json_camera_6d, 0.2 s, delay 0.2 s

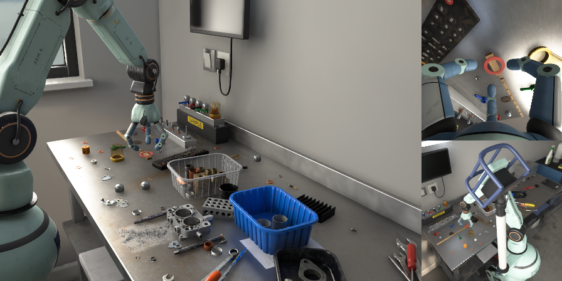R -207 20 1281, -1 94 35, -91 -15 39, 58, tips 0 -37 139, 32 19 138, -32 18 139. Base. Camera 488, 1 -94 -34
{"arm": {"position": [-0.207, 0.020, 1.281], "rotation": [-0.418, 0.317, -0.851, -0.908, -0.152, 0.390], "gripper": 0.058, "thumb": [0.000, -0.037, 0.139], "index": [0.032, 0.019, 0.138], "middle": [-0.032, 0.018, 0.139]}, "base": [0.000, 0.000, 0.000]}

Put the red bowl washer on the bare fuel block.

{"arm": {"position": [-0.207, 0.030, 1.285], "rotation": [-0.406, 0.313, -0.858, -0.914, -0.148, 0.379], "gripper": 0.058, "thumb": [0.000, -0.036, 0.139], "index": [0.032, 0.019, 0.138], "middle": [-0.032, 0.018, 0.138]}, "base": [0.000, 0.000, 0.000]}
